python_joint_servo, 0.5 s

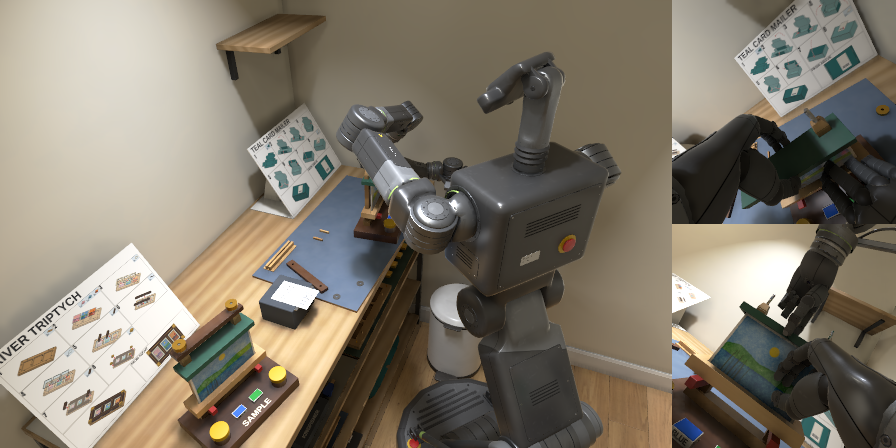R joints 36 11 -23 63 113 -51 -88, 587 2 982, 33 76 -56, 22 51 83, 12, tips 15 33 124, 24 60 125, 6 60 125, -10 40 66, -22 39 60. L joints 107 3 -118 70 80 -85 113, 580 52 1061, 0 1 -100, -69 -72 -1, 41, tips 16 -20 124, 24 -75 125, 7 -75 125, -10 -43 56, -22 -42 51. Torso joints 373. Base. Camera -651 690 1860, 75 -29 -59, -41 -91 -7
right.servo_j([0.635, 0.190, -0.409, 1.096, 1.970, -0.894, -1.531])
right.gripper.move(0.012)
right.move_thumb(0.015, 0.033, 0.124)
right.move_index(0.024, 0.060, 0.125)
right.move_middle(0.006, 0.060, 0.125)
right.move_ring(-0.010, 0.040, 0.066)
right.move_little(-0.022, 0.039, 0.060)
left.servo_j([1.874, 0.057, -2.061, 1.230, 1.402, -1.477, 1.965])
left.gripper.move(0.041)
left.move_thumb(0.016, -0.020, 0.124)
left.move_index(0.024, -0.075, 0.125)
left.move_middle(0.007, -0.075, 0.125)
left.move_ring(-0.010, -0.043, 0.056)
left.move_little(-0.022, -0.042, 0.051)
torso.move(0.373)
base.move(0.000, 0.000, 0.000)

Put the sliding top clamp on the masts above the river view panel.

right.move_thumb(0.015, 0.034, 0.124)
right.move_index(0.024, 0.061, 0.125)
right.move_middle(0.007, 0.061, 0.125)
right.move_ring(-0.010, 0.040, 0.067)
right.move_little(-0.021, 0.038, 0.060)
left.servo_j([1.871, 0.055, -2.061, 1.227, 1.399, -1.476, 1.967])
left.move_thumb(0.016, -0.019, 0.124)
left.move_index(0.023, -0.077, 0.125)
left.move_middle(0.007, -0.077, 0.125)
left.move_ring(-0.011, -0.042, 0.056)
left.move_little(-0.021, -0.042, 0.051)
